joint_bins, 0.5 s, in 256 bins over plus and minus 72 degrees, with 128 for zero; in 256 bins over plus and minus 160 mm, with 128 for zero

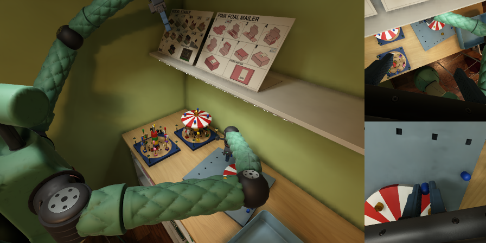R joints 89 44 -107 82 -89 72 -69, 894 -328 71, 0 0 -100, 96 29 0, 15. L joints 131 22 -87 75 127 -95 18, 739 -30 831, 12 -33 -94, -71 -69 15, 110. Torso joints 728. Base. Camera 89 -685 968, 60 55 -58, 66 -75 -4

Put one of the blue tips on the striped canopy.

133 147 124 150 124 128 132 0 128 128 128 128 128 128 128 255 128 128 128 128
